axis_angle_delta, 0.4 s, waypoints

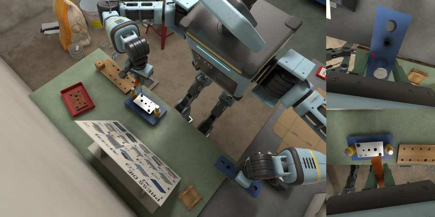R 387 -190 187, 0 -1 -100, 29 -96 1, 15. L 360 387 85, 1 0 -100, 99 11 1, 56. Base. Camera 690 226 938, -34 -29 -89, -72 70 4

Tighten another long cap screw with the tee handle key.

right position: 0.0 0.0 -0.8; rotation: 0.51 0.44 -0.74 0.5; gripper: 0.0
left position: -0.1 -0.1 0.9; rotation: 0.19 -0.97 0.13 0.1; gripper: 4.6
base: 0.0 0.0 0.0
